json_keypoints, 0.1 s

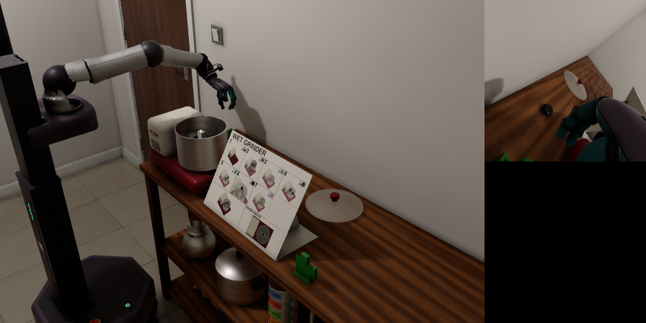R 725 -119 194, -11 -27 -96, 25 -94 24, 32, tips 15 23 124, 24 70 125, 6 70 126, -10 40 66, -21 39 59. Base. Camera -471 -1731 1054, 54 68 -50, 77 -63 -3
{"arm": {"points": [738.2, -86.6, 308.4, 718.8, -95.2, 187.5, 731.8, -143.7, 199.9], "thumb": [14.8, 23.4, 124.1], "index": [24.1, 70.1, 125.2], "middle": [5.9, 70.1, 125.6], "ring": [-9.7, 40.2, 65.8], "little": [-21.3, 39.2, 59.4]}, "base": [0.0, 0.0, 0.000]}

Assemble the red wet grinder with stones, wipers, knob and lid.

{"arm": {"points": [736.1, -91.3, 292.6, 717.0, -100.0, 171.6, 730.1, -148.7, 184.2], "thumb": [14.8, 23.7, 124.2], "index": [24.1, 70.3, 125.3], "middle": [5.9, 70.3, 125.7], "ring": [-9.8, 40.2, 65.9], "little": [-21.1, 39.2, 59.4]}}
